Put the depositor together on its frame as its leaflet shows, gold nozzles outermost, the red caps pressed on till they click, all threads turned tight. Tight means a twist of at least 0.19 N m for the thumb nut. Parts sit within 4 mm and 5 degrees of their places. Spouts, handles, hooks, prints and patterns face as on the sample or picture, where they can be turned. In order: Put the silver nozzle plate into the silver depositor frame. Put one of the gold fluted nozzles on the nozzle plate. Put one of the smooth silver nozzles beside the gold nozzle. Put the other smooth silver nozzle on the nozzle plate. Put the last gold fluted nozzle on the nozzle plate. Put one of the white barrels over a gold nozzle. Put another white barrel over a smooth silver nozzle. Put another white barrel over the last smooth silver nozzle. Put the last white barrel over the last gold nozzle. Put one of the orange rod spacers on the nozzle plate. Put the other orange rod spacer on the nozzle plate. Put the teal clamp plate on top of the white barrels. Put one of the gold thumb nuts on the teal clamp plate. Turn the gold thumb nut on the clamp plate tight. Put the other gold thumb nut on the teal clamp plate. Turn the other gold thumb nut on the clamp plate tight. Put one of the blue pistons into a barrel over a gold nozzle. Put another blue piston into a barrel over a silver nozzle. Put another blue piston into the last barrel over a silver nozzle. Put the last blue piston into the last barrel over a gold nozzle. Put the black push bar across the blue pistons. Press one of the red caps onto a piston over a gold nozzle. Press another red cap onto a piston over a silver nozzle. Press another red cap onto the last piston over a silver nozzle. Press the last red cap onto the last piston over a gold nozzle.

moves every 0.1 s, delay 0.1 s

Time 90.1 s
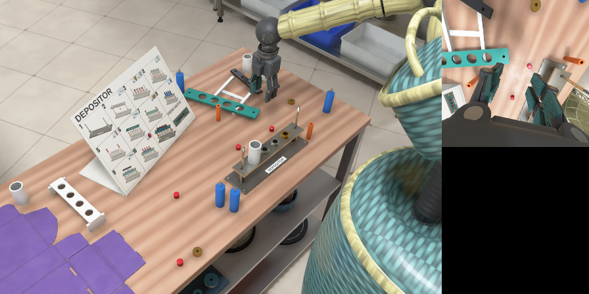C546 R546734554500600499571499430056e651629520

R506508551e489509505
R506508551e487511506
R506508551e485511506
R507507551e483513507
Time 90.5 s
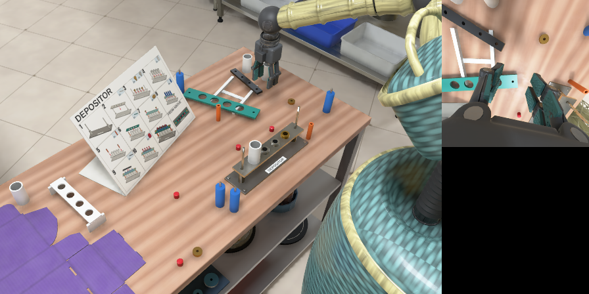C546 R549738576500600499571499430056e645634523

R507507551e481514507
R506508551e478515507
R505508551e475517507
R506508548e474519507
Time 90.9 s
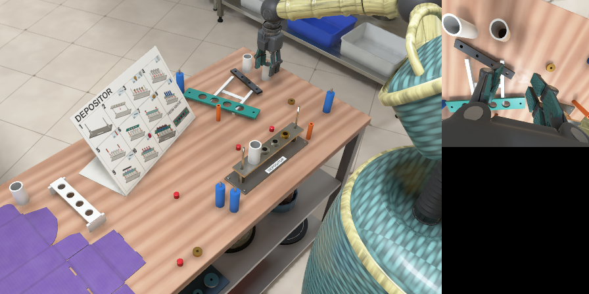C546 R553741599500600499571499430056e636641526

R505507543e474519506
R503506532e479515504
R501503520e485510503
R500501508e493504501
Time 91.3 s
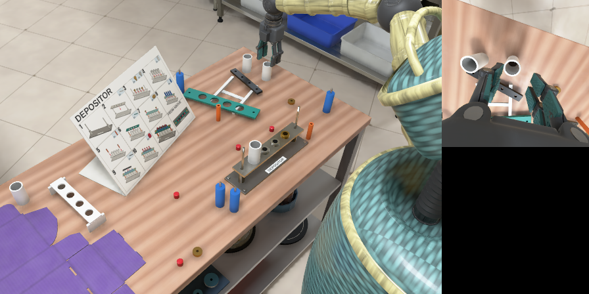C546 R555745616500600499571500430056e627648528

Re499501500
hold
hold
R499507501
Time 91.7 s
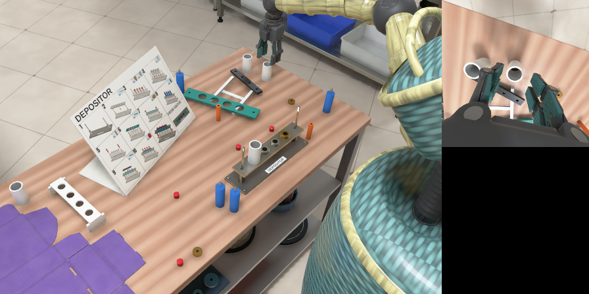C546 R555745617500600500571500430056e627648528

R499514502
R499521501
R499523500
R500519499
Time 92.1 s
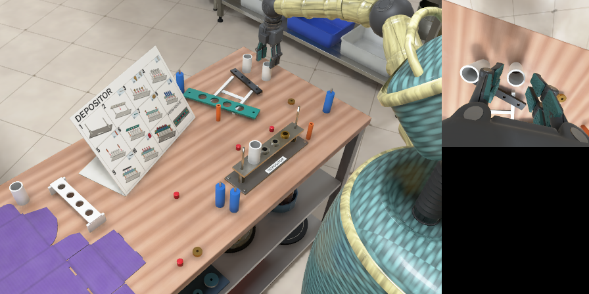C546 R555752618500600500571500430056e624652529

R500511499
R500505499
hold
hold
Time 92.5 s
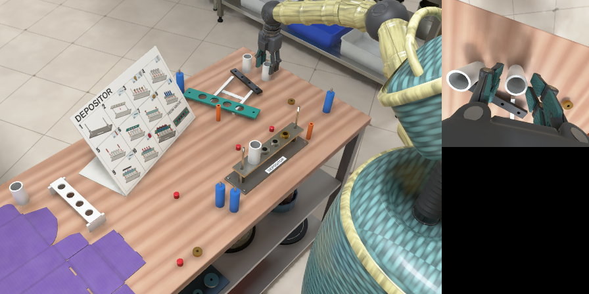C546 R555757618500600500571500430056e623654529

R500498499500500500460
R500499499500500500460
R500499499500500500460
R500499499500500500490
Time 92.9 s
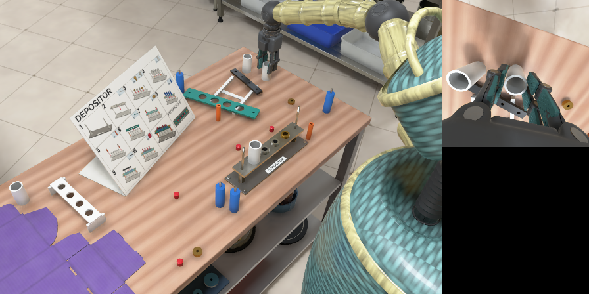C546 R555757618500600500571500430036e623654529

R500499499500500500490
R500499499500500500490
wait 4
R499491500
R499482499
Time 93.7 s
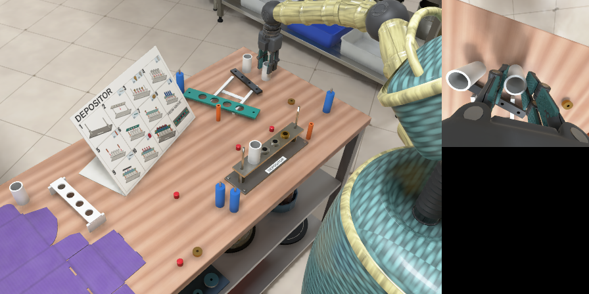C546 R555756618500600500571500430036e624653529

R500475495e509488499
R500474489e513485498
R498478476e520480496
R496485461e527479495
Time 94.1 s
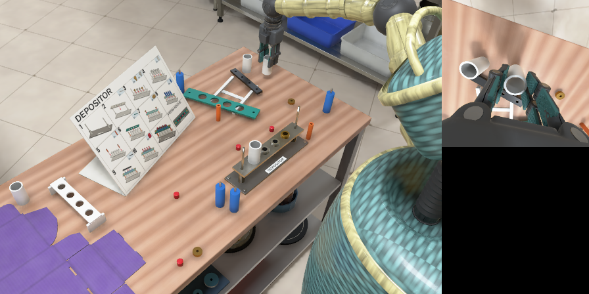C546 R555746613500600500571500430036e630646528

R496488451e530479494
R496489447e529481493
R496490445e528484493
R495491445e524486493
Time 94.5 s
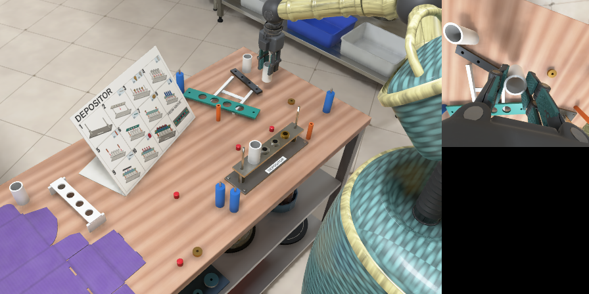C546 R553741591500600501571501430036e643638524

R495491444e521487493
R496492445e519489493
R495491446e516490494
R495492445e514491494
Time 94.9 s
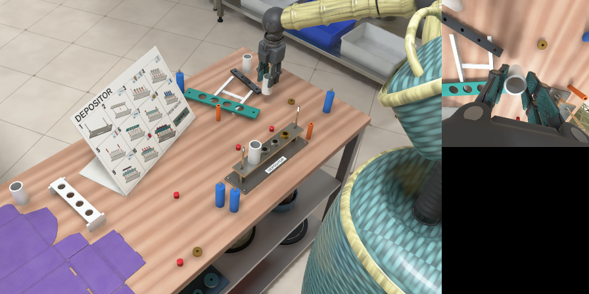C546 R551738567500600501571501430036e652632521

R495493445e512490494
R496493445e510492495
R495492445e507493496
R495493445e505492496
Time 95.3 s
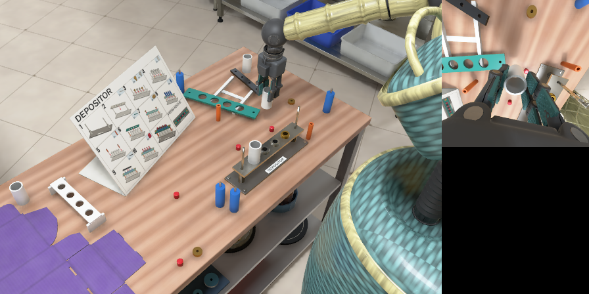C546 R549734544500600501571501430036e657628519

R495493445e502490496
R495493445e499490496
R495493445e496489497
R496493445e494489497
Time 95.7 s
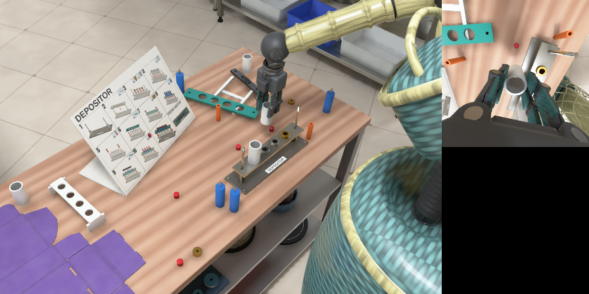C546 R547732520500600500571500430036e657624517

R496494448e492488497
R496496453e489490498
R497497465e490492499
R498498478e493494499
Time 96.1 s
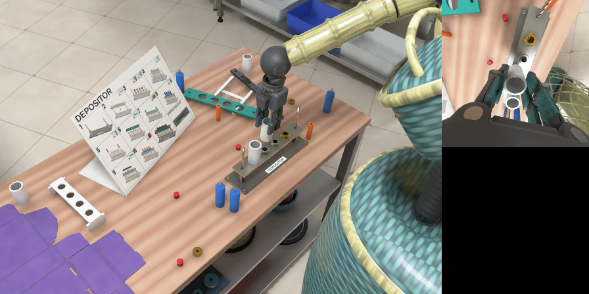C546 R545730501500600500571500430036e653619516

R498499489e496498500
hold
hold
hold
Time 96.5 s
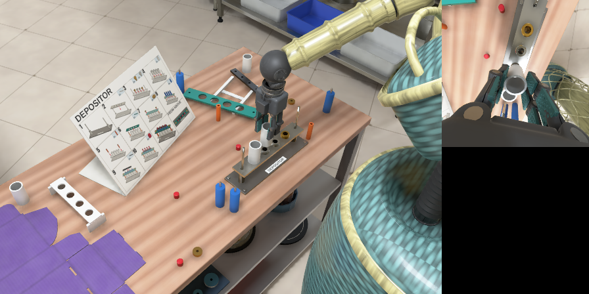C546 R545729498500600500571500430036e652618516

R500506499
R499513499501500500500
R499516500
R499515500
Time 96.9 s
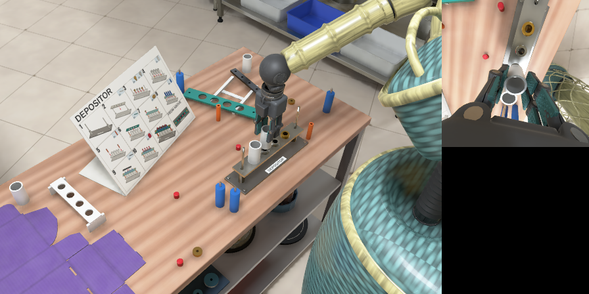C546 R545734498500600500571500430036e649619517

R500512499
R501509499
R500508500e497504502
R500507500e497505502
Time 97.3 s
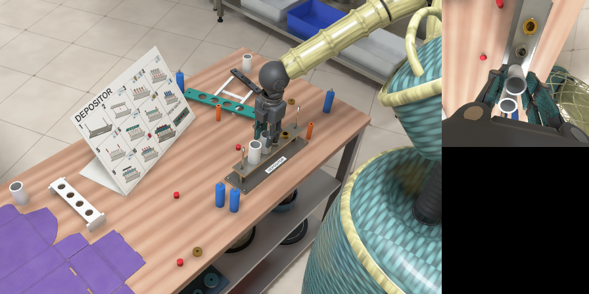C546 R545739498500600500571500430036e647620518

R500504499e497503501
R500501499e499500500
Re499501500
hold
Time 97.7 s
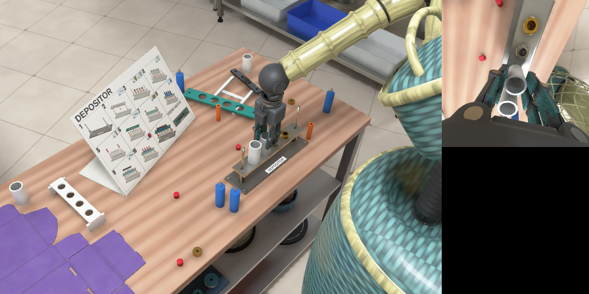C546 R545740498500600500571500430036e647621518

R500500500500500500516
hold
hold
hold
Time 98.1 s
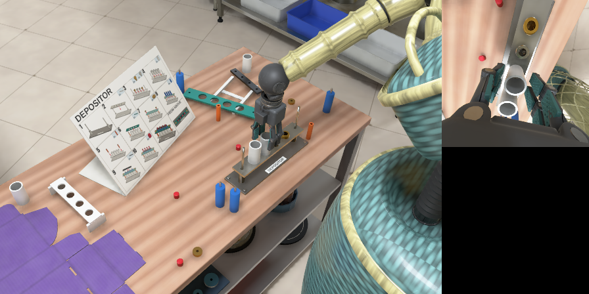C546 R545740498500600500571500430052e647621518

hold
hold
R499492499
R499484499
R498475500e508493495
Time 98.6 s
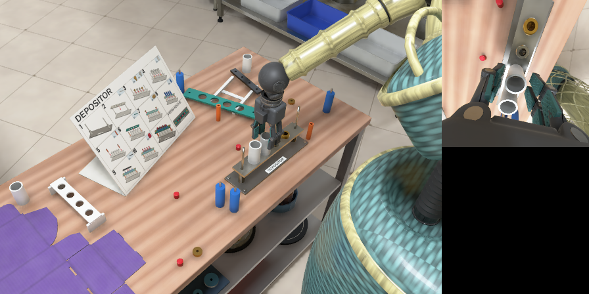C546 R545737498500600500571500430052e648620517

R493471501500499499500e504492496
R479476503
R465487506500498500500
R455499507500497500500
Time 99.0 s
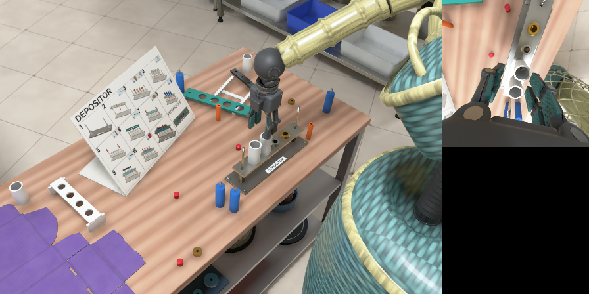C546 R536727500500600500573500431052e643615516

R453506508e450497503
R455509508500498501500e454503504
R461510508500498501500e461505503
R472508505
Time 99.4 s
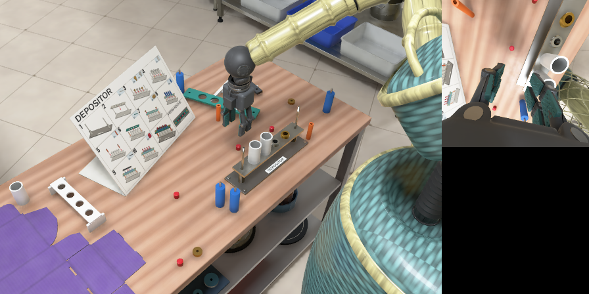C546 R518731504501600500575499434052e622615518

R483506502500499501500
R493503501
hold
R500500500
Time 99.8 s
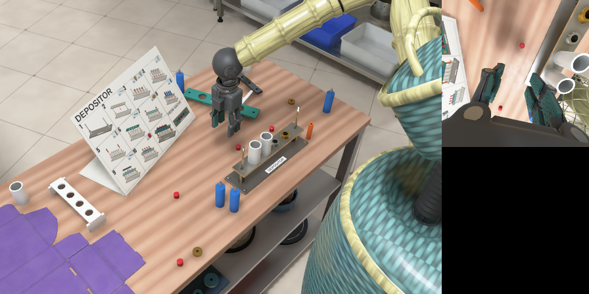C546 R513732504500600500575500434052e618616518

hold
hold
B502500509
B506500525
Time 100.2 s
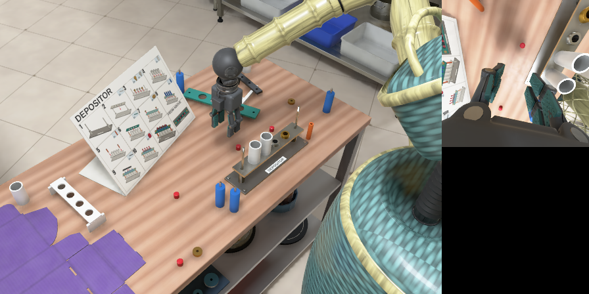C546 R512732504500600500576500435052e616616518

R497501499 B510500541
B514501554
R497500499 B516501563
B516501565
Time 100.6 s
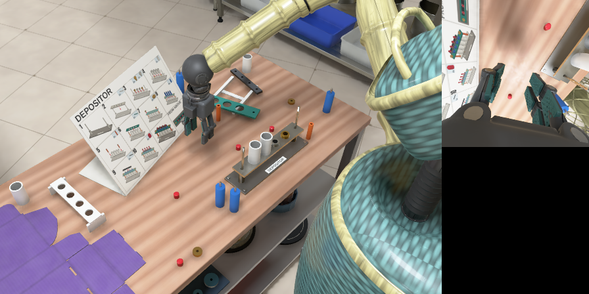C546 R483732492500600500585500448052e584616522

B515501561
B514501555
R501499499 B511501543
B507500527
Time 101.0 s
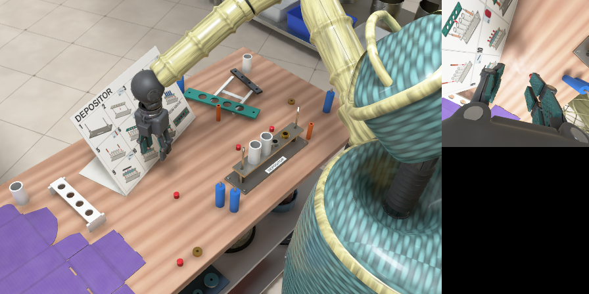C546 R456733474500600500593500462052e551616521

R503499500
R504498501
R502499501
hold
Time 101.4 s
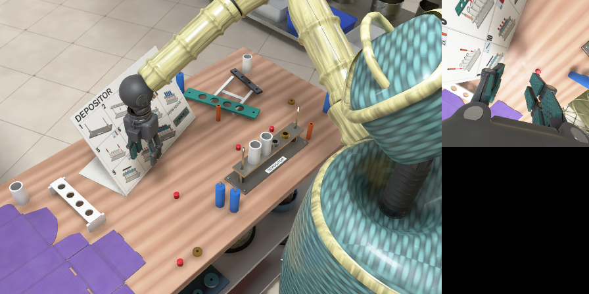C546 R455732472500600500593500464052e548616521

hold
hold
hold
hold
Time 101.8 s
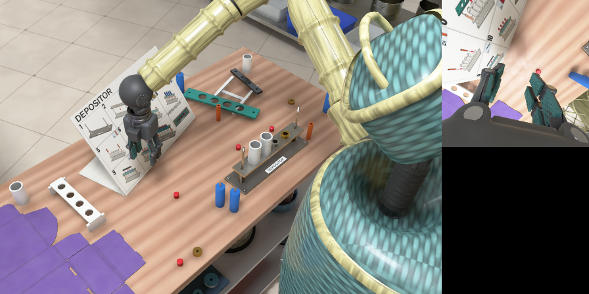C546 R454732472500600500593500464052e548616521

hold
R496496494500500500504
R491493487
R481494476500499500500
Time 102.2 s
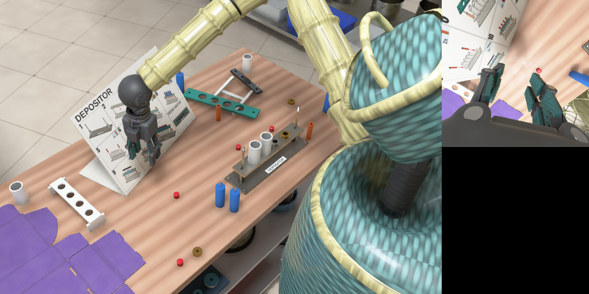C546 R453731470500600500593500464056e546614519

R472498465e464497480
R465502461500498500500e456501475
R461505461500498500500e454503472
R458505464e454506471
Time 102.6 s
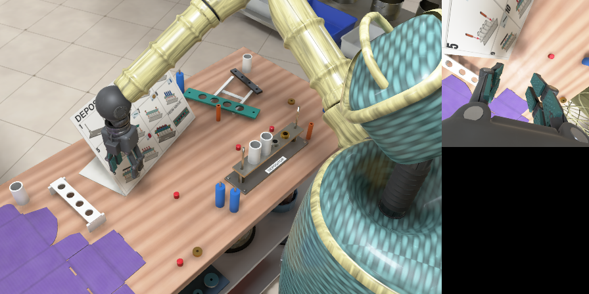C546 R438732455500600500594499466056e528614509

R456506467500499501500e456509471
R453507472500498501500e458513472
R450508477500498500500e461517473
R447508483500498501500e462521473
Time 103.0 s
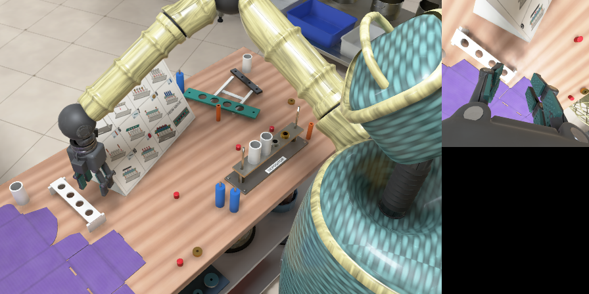C546 R418734442501600500595499468056e509620496

R446509490500498501500e465523474
R446508497500498501500e468525476
R445508503500498501500e469528476
R445509509500498501500e472530477
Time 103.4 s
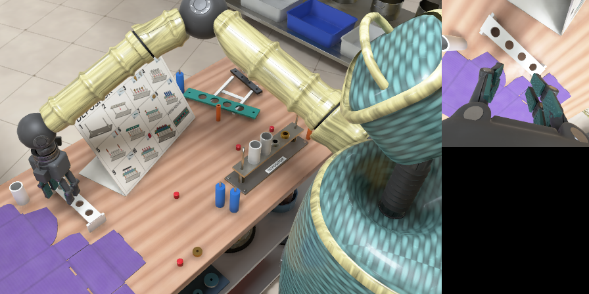C546 R394738440501600499596499471056e494631485

R447509515501498501500e474532477
R448508520e475532475
R450508523501499501500e475535473
R453507526501498501500e478537473
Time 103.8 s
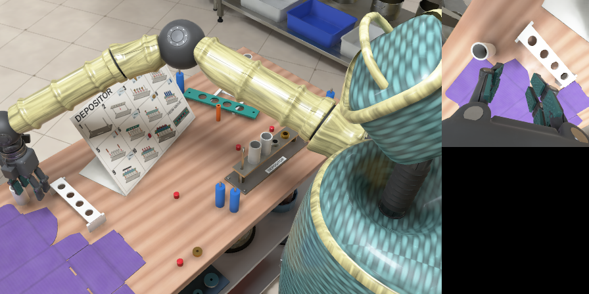C546 R372742447501600500596499473056e482646474

R459508526
R469506521
R481504514
R491501509501499502500
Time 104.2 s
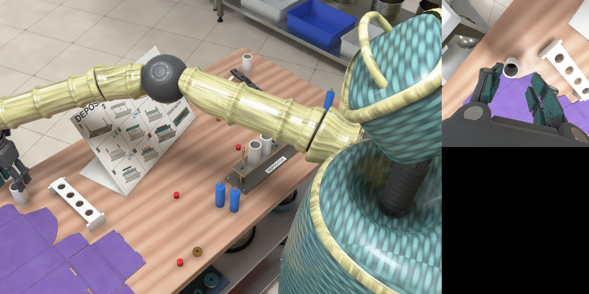C546 R358745456501600500597499475056e475659462

hold
hold
hold
hold
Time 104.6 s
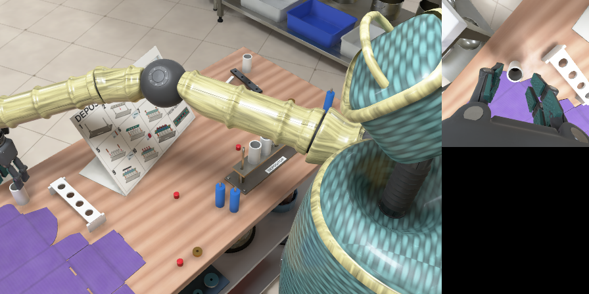C546 R357745457500600500597500475056e475659463

hold
R500507501
R499516501499500499500
R499523500
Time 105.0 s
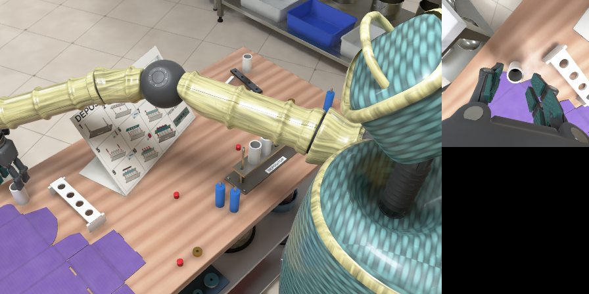C546 R357748457500600500597500475056e474662462

R499524500
R500519501
R500512500
R501506500
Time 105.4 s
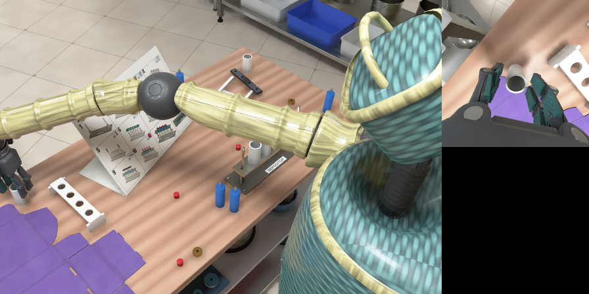C546 R357756457501600499597499475056e473668460

hold
hold
R500499500500500500460
R500500499500500500460
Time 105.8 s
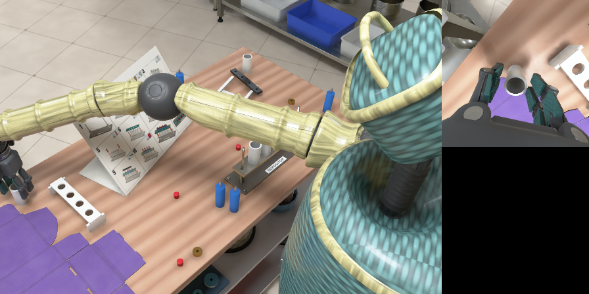C546 R357757457501600499597499475054e473668460

R500500499500500500460
R500500500500500500464
hold
hold
hold
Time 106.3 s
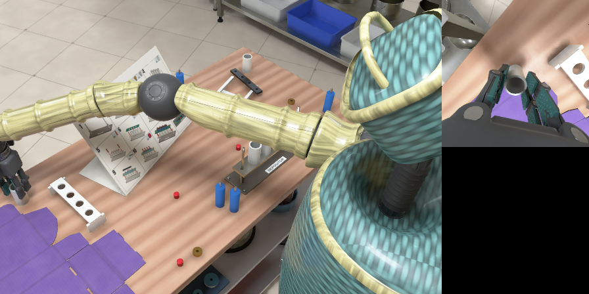C546 R357757457501600499597499475036e473668460

hold
R500491500
R501482499
R504475498e506481510
R510474496e509477517
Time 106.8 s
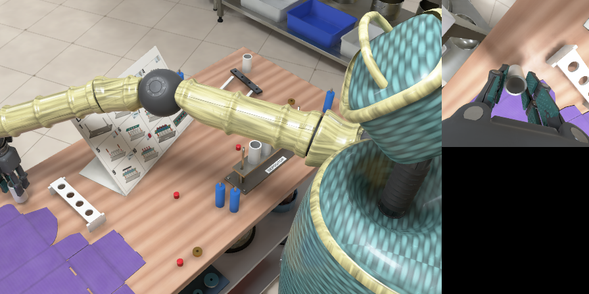C546 R358751457500600499597499475036e474663462

R522476491e517465528
R536480485500499500500e523458536
R545481482500498500500e527457537
R549483482499498499500
